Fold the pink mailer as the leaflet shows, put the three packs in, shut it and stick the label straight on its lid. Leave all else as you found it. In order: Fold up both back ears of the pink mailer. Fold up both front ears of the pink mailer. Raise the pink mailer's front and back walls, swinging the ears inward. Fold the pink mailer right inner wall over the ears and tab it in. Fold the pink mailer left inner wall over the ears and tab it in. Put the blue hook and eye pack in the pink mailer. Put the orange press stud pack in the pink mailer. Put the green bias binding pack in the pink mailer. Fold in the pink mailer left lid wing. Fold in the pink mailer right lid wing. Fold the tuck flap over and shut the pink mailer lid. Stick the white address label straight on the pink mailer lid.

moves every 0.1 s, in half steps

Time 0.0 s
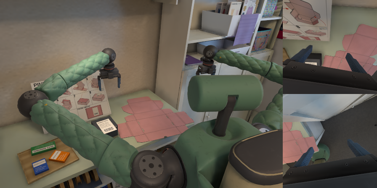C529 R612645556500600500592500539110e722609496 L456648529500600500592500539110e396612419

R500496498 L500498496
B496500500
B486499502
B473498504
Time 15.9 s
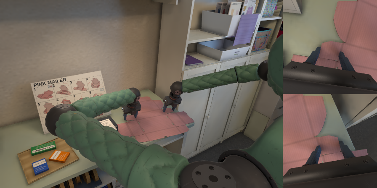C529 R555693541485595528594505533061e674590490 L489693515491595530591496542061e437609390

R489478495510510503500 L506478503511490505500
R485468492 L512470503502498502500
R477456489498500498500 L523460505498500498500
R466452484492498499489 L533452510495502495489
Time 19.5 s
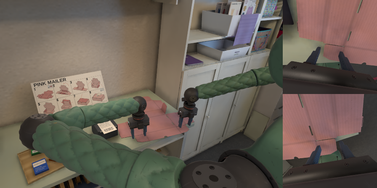C529 R576692497495600498591505542059e695589485 L505692469505600502594495532060e424608372

L500496498
hold
hold
hold
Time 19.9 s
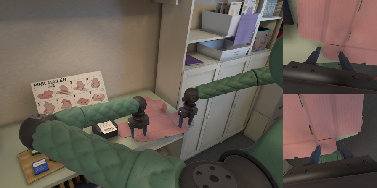C529 R576692497495600498591505542059e695588485 L505692469505600502594494532060e424608372

R496508498 L506508503
R492518499 L513518507
R492516497 L511516505
R492506497 L506506501e510504515
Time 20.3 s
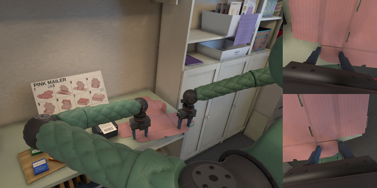C529 R574695497495600498591505542060e693590485 L507695470505600502594495533060e426610374

R491500495 L508500501
R491500495 L510500501
R493498495 L506500501
R493498495
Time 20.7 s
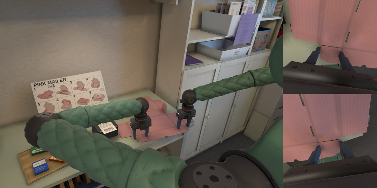C529 R574695497496600498591504542060e692590486 L508695470504600501594496533061e427609375

hold
hold
R494496497513502509500 L504496500516498502500
R496492496528504515500 L504494500531496508500
R496492496532508516500 L504492500536494512500
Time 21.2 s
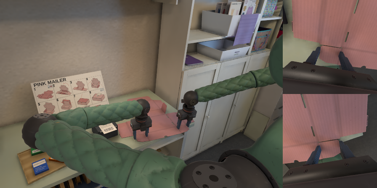C529 R574695497491599509591504540060e695590485 L508694471500599512594496534061e425609373

R494492497532510516500e510508499 L504492502533490510500
R494490499528512513500 L504490504527486509500
R492486501519516510500 L504488504521484508500
R490478497510510503500 L508480503511490505500
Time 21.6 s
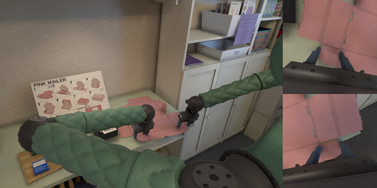C529 R573693498485594529595505532060e697591484 L507693471489594531590496543061e424610371

R487468493504504500500 L514470502
R476456487498500498500 L523458507498500498500e511482525
R466452484492498501490e469478510 L533454510493502493489e513480529
R457454479483494508500e475484507 L544454513492506481500
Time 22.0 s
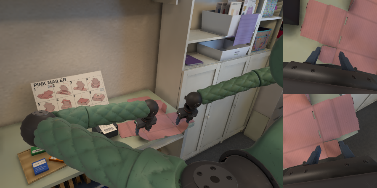C529 R570685496488595529595502531060e694587485 L511685473488595529590498544060e426605374

R457464479475492513485e488496503 L544464513491508473485
R466476482475492513500 L536478512493508475500
R470486485479492511495 L531488510493508479495
R474498485483492508500 L529498507494508481500
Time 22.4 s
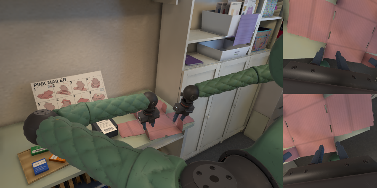C529 R562680493479597511592516535040e693586485 L519680476507597523591485539040e427606376

R472500483483492508490 L529500507494508481490
R468512484477494513500 L531514508493506475500
R462526482472494517500 L536526512492506469500
R466536484476496515500e479546507 L534536512493504473500e515550508
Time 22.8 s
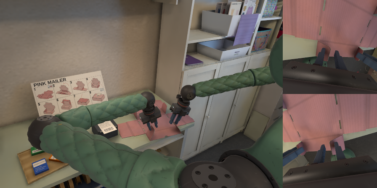C529 R555684490470595494588530536030e692593486 L526684478526595516589470535030e428613376

R470538487485498512500e477540507 L527538509496504480500e518542512
R481530490493498507500e478534505 L519530504
R491518493e484522504 L508518501
Re486514504 L504506498
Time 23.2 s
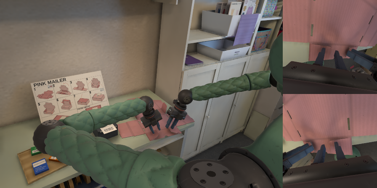C529 R550691488465593486586538534030e689598487 L531690480534593514586463535030e430618378

R502496496 L500498496
R510476501 L489476493
R519458510502500498500 L477454489
R524456529505500487500e492470503 L462440482499510508500e495494493
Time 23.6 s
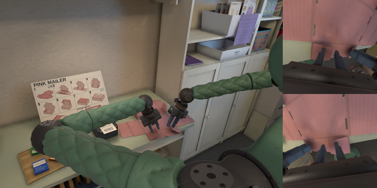C529 R553687489466593486586537535030e692596486 L528686479534593514586463535030e428617376

R520466548509500477507e465464512 L451438478498522518506e490450499
R490486556508500481500e442480519 L457452479500528520500
R462504551505500489531e428500521 L472466485502530518516
R451512542506500485500e408504523 L482482488502534516500
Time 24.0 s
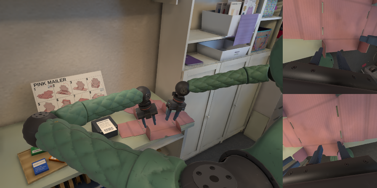C529 R551683500478597491590524536058e683590488 L520676475524597509595475517046e426607375

R449512532510500479523e392498523 L489486491504536514511
R456514521511500477500e391490517 L495490491505534511500
R462514517511500477509e397496512 L497492492505534511510e505506509
R471520511508500481500e414510508 L499494492503536512500e510496517
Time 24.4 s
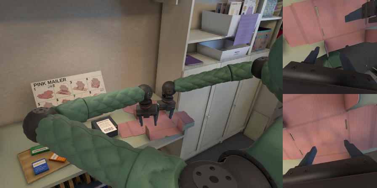C529 R541688507495600498593506537090e663588492 L518675474516598506598485489067e426604376

R483524508505500489500 L499492494503534510511e510488517
R494530503503500494500 L501496494503534510500e508494513
R500524500 L501498494505534509510
R500518498 L502496496505536511500
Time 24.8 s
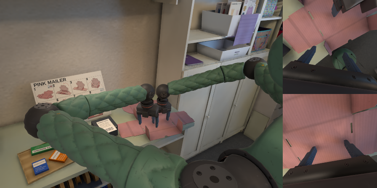C529 R539693508500600500593500537090e655590492 L518674473510599506593492464088e427600378

R502514498 L499498494505536511510
R502506498 L500498496505534509500
L500502496503534510508
L500504496503534512500e508494513
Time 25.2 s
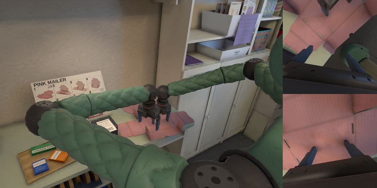C529 R539695508500600500593500537090e655591492 L518674472504600507580501440106e428599379

L500506496505534511504
L500510498503534510500
L500516498503534510500
L500524498505536509500
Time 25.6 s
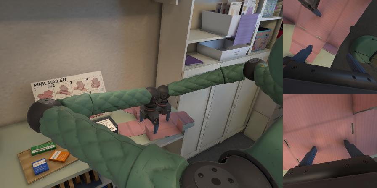C529 R539695508500600500593500537090e655591492 L518677472499599510560509421110e429598381

L498530500505534509500e507510509
L498532500503532510500e510508513
L500524500503526508500e510508513
L500514498503516506500
